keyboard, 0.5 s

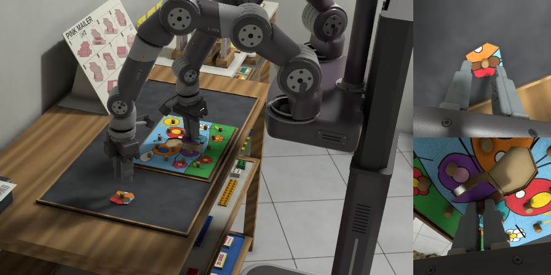R -1 981 1683, 12 98 14, -77 0 63, 10. L -179 966 1418, 0 100 1, 56 1 -83, 28. Base. Camera 1041, 2 51 86, 100 -4 0

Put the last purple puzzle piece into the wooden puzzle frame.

R> f13 s1 x10 L> a8 f1 s13 q6
